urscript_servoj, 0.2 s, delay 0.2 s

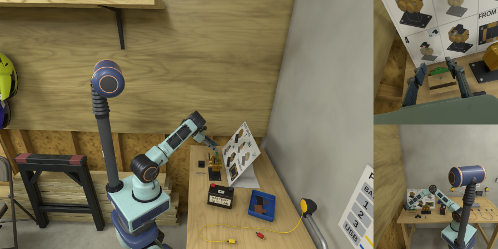R joints 1 64 50 87 74 -83 127, 681 135 949, 59 -54 -60, -67 -74 -1, 61. Torso joints 378. Camera -343 -733 1781, 58 68 -44, 76 -64 2
servoj([0.0173, 1.1132, 0.8777, 1.5114, 1.2966, -1.4461, 2.2129])
rq_move(142)
set_torso([0.378])

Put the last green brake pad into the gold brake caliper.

servoj([0.0112, 1.1497, 0.8567, 1.5006, 1.2796, -1.4266, 2.2334])
rq_move(188)
